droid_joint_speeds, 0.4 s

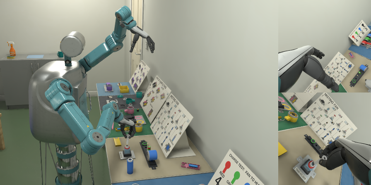R joints 49 34 -70 129 21 -87 60, 391 -70 137, 1 -1 -100, 94 34 0, 4, tips 15 37 123, 24 55 125, 6 57 124. L joints 129 0 -59 61 71 -115 55, 465 7 636, 0 0 -100, -100 0 0, 96, tips 15 12 123, 21 -106 124, 4 -106 125. Torso joints 362. Base. Camera 440 -1494 920, 1 94 -34, 100 0 2

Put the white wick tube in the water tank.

[-0.02, 0.01, -0.01, 0.00, -0.02, 0.03, 0.00, 1.00, -0.001, -0.012, 0.005, 0.001, 0.005, 0.002, 0.001, 0.005, 0.002, 0.00, 0.00, 0.00, 0.00, 0.00, 0.00, 0.00, 0.00, 0.000, 0.000, 0.000, 0.000, 0.000, 0.000, 0.000, 0.000, 0.000, 0.000, 0.000, 0.000, 0.000]
